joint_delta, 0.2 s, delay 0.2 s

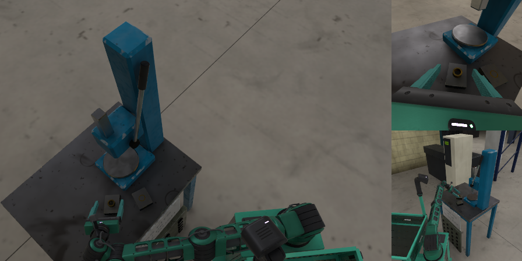R joints -102 80 -52 17 32 89 59, 417 777 59, 77 -2 -63, -3 -100 0, 100. Camera 66 482 1382, 46 -8 -88, -10 -99 4

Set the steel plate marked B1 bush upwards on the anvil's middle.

R489510530549551447476500
